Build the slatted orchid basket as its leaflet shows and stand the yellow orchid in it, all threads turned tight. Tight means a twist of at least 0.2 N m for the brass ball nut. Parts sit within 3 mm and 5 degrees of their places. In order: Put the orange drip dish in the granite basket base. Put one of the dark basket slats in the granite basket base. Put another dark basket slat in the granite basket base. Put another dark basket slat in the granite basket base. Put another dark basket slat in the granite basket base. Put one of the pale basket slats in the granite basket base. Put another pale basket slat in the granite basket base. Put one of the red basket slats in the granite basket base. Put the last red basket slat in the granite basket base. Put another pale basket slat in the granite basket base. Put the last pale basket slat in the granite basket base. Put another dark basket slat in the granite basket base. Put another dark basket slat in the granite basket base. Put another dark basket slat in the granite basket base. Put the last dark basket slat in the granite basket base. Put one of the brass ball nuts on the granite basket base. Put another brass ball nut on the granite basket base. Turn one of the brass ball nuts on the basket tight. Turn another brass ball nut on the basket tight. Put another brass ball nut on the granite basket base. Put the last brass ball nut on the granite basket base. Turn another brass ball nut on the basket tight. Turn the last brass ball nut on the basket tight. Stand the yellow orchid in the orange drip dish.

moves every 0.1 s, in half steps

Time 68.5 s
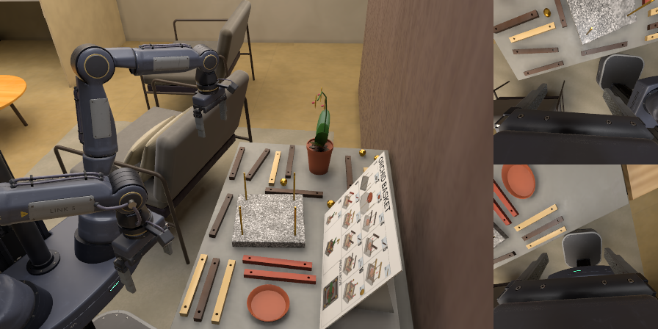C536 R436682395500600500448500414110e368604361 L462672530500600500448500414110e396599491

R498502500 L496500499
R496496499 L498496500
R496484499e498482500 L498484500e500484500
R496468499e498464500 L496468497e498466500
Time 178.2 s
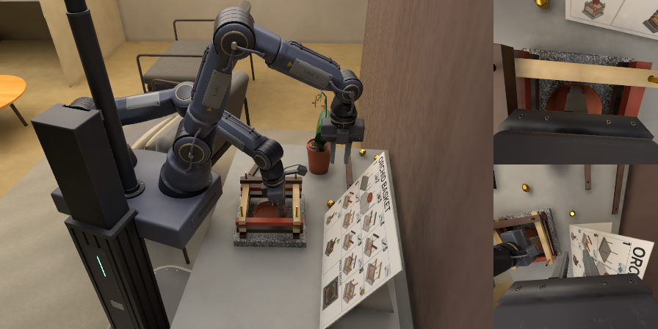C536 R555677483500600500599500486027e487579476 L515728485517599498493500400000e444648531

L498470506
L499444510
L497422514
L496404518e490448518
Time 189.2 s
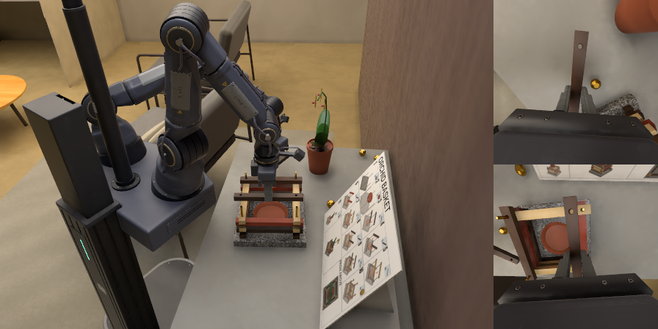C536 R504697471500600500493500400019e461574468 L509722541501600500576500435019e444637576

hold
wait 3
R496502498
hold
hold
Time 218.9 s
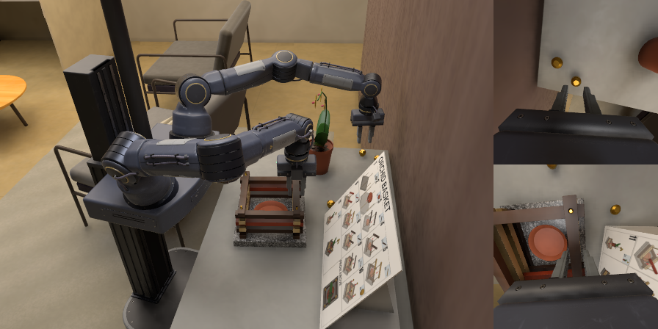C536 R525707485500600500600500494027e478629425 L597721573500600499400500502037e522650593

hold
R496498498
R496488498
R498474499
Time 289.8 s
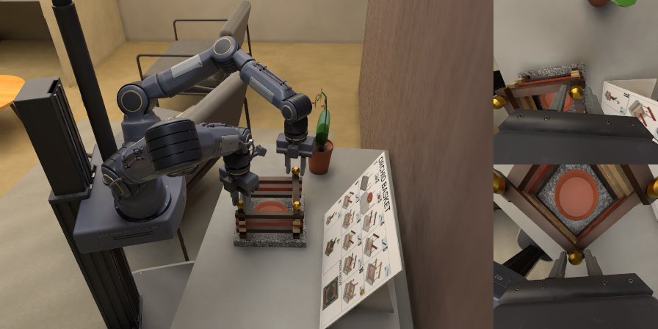C536 R484703467500600500580500439034e460607403 L526702504500600500598500479035e475624561

R497500502499404498466e506526482 L497502502500394500465
R497500502499414498500 L497500500500404500500
R498502501500428500500 L497500500500420500500e495490494
R498502501500458500500 L497500502500454500500
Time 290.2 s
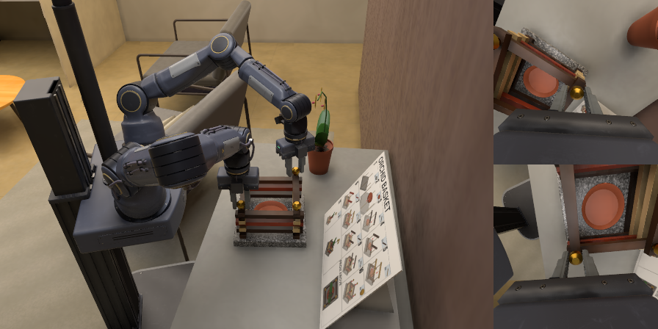C536 R484702467500600500600500498025e462612400 L526702505501600500588499547026e474621559

hold
hold
hold
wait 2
R498502501500528500500 L494502499498534501500
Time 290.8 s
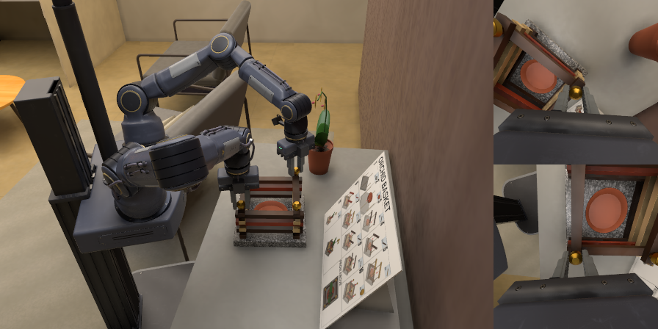C536 R484702467500600500600500505024e462612400 L526702505501600500584499554025e474621559

R498502501500560500500 L494504499498568501500
R498502501500584500500e494478512 L494504499498592501500
R498502501500592500500 L494504499500604500500
R498502501500600500500 L494504499500612500500e507520512
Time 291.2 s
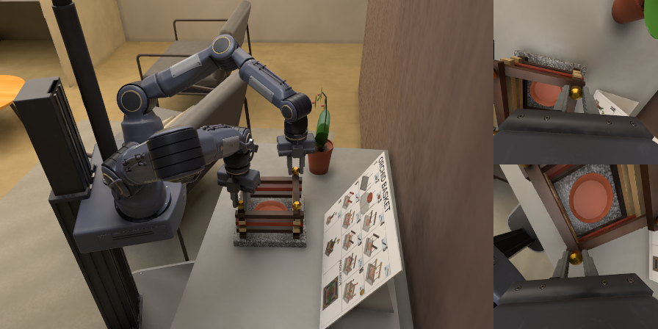C536 R484702467500600500588500452024e461608402 L526702505501600500600499497025e475623561

R498502501500600500500 L493504498500612500500
R498502501500600500500e491476517 L493504498501612502500e507522512
R498502501500600500500 L493504498501614502500
R498502501500600500500 L492504499500614503500
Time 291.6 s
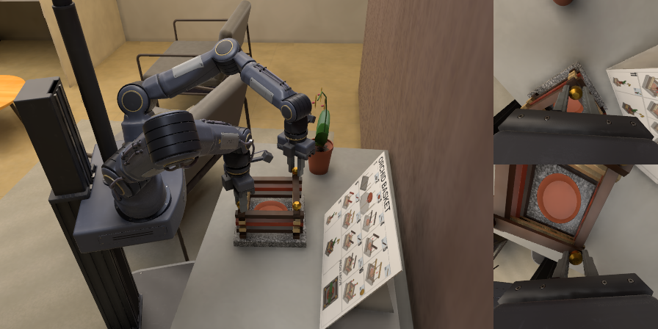C536 R484702467500600500533500406024e459602407 L526702505501600500568499426025e476627563

R497502502500602500500e492478519 L492504499500616503500e506520508
R497502502500598500500 L492504499500612503500
R497502502500600500500 L492504499501614502500
R497502502500600500500e492480519 L493504501501612502500e505518506
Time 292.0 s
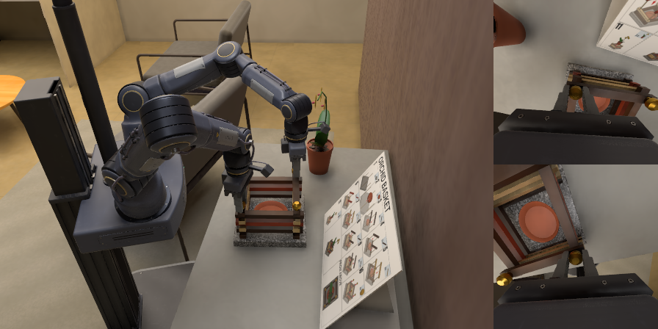C536 R484703467500600500460500408024e457597411 L526702504501600500492500400025e477630565

R497502502502600499500 L493504501501612502500
R497502502500598500500 L493504501501612502500
R497502502500596500510e495484517 L493504501500610500510e504518505
R497502502500588500500 L493504501500600500500
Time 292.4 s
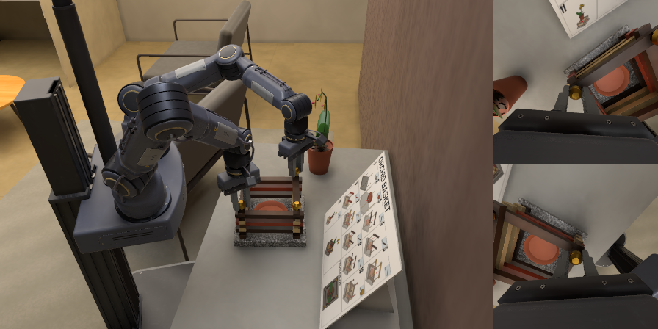C536 R484703467500600500409500459024e456593415 L526702504501600499423500437025e478634566

R498502504500566500500 L493504501501576502500
R498502501499514498500 L493504501501518502500
R500502500499458498500e501508489 L496500501500456500500e499498498
R497502500500422500500 L498500501500416500500
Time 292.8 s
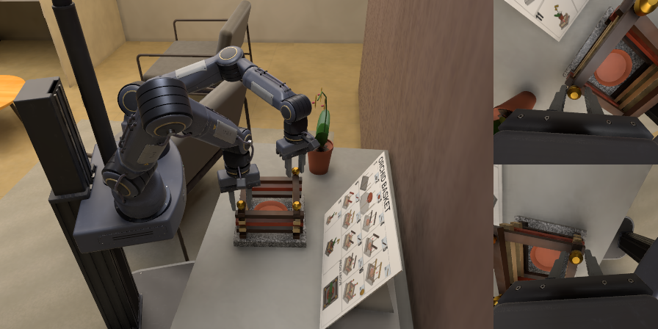C536 R484703467500600500404500471034e456593416 L526702504500600500414500449035e478634566

R497502500500408500500 L498502501500400500500
R498500501500402500500e506516478 L498500501500394500500e498486494
R497502502500400500500 L498500501500390500500
R498502501500398500500 L498502501500388500500
